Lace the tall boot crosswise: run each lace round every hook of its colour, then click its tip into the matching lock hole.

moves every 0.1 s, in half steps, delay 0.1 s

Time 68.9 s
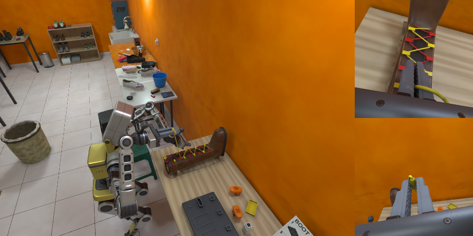C538 R496653421589514543544500410011e447705357 L523771513571564528541494409003e447716557

R485550583497496506500 L480534587477474490500
R485560579497496506500 L477548578477474492500
R482566571497496508500 L478564566479478492500
R478568562497496508500 L479576554483480492500e483544535
R478564546495496506500 L481582534486484495500
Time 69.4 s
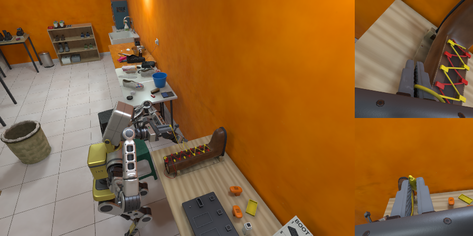C538 R491670442587520545546500411011e450703361 L518785533571564530559471424003e440726572

R477556528495496506500 L477576512490488495500
R475542514497496508500 L459550492494490497500
R474528502497498508500 L440522475
R475512486495498506500 L433504460504500502500e511496487
R480498474495496506500 L440488450508504505500e518484480
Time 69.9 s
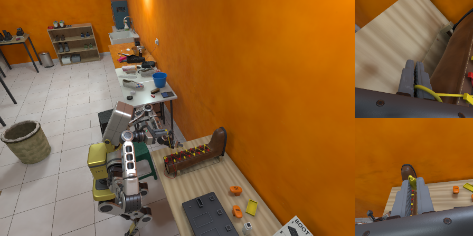C538 R484680445584527547549500413011e450704359 L506796529570564532563466430004e441733572

R489480463497496506500 L464454453511508507500e516466475
R496468455497498506500 L488424459513510507500e510446475
R505460448495498506500 L510416457517514510500
R514456439495498506500 L529422448519516512500
R522462434497496506500e489506489 L544434434521518512500
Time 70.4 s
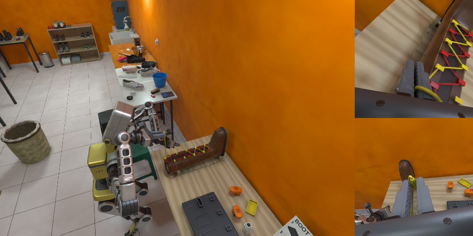C538 R485672432581534548551500414011e447706357 L505778517568564534558481421003e445721563

R526470432497496506500 L551446422523518510500
R530480432495496506500 L552462414523520510500
R536494435495496506500 L552480410523522512500
R535510441498498504500 L552498410525522514500
R533524443498498504500 L548514412525524514500e529508400
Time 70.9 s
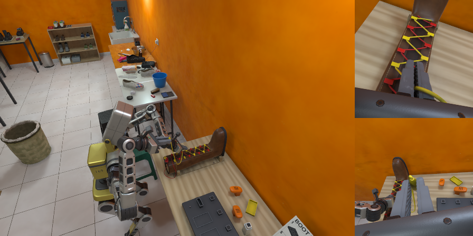C538 R493668414577539550555500416011e446711353 L519771495567564537544506410003e455717539

R529536446495496506500 L542532415523524512500
R524544452495496506500 L533546421523522512500
R518550461495496506500 L526562430521518510500
R509552467495496506500 L519574442517516510500
R498548476495496506500 L508580457513514509500
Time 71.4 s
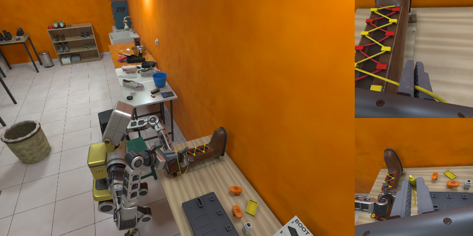C538 R499680401573545552558500419011e444721348 L528785478566564539526529408004e461727517

R489544483495496506500 L493574469509510507500
R483536492495496508500 L462548474
R476528500495496508500 L434520476502500500500
R471514509495496506500 L421502483498496500500
R468502517497496506500 L422486491494492497500
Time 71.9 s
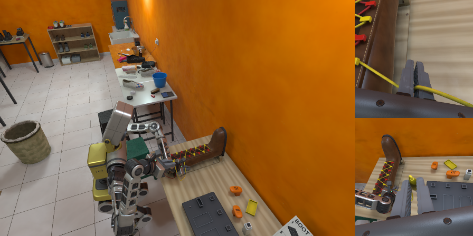C538 R494689400568552552561500421011e441726345 L517796473566564539523533408003e461731514

R469490529497496506500 L441454505490488495500
R471482538495496506500 L460424517487484493500
R472476546495496506500e510458519 L477414534483482492500e488446547
R475474554496496504500 L487420553483480490500e482448561
R478478564496496504500 L487432573481478490500
